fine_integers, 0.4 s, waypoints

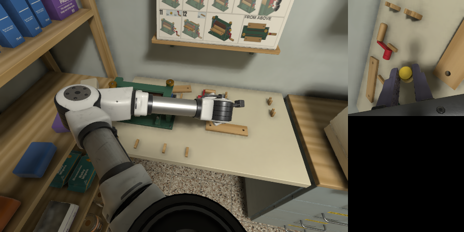R 751 -46 80, 70 5 -71, -57 -56 -60, 21. Base. Head 10 50. Camera 246 14 604, 64 12 -76, 18 -98 0
75071,-4552,7993,-22960,11884,-9030,2099,0,0,0,1827,8683

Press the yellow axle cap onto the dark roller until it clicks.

73695,39,10363,-19540,12201,-4915,0,-17,3,1,1807,8681
